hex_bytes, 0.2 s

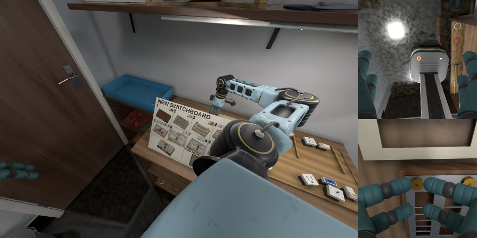R 229 525 560, -4 100 2, -46 0 -89, 12, tips 18 -14 109, 19 14 109, -19 14 109, -19 -13 109. L -466 352 76, 0 100 0, 58 0 81, 112, tips 19 66 131, 19 -66 131, -19 -66 131, -19 66 131. Base. Head -54 46. Camera 623, 0 72 70, 100 0 0

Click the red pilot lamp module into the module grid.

A9B6FF7DA7EA810808E44800800800800800800800800800800800800800800800800800800000800800800800800800800800800800800800800800800800800
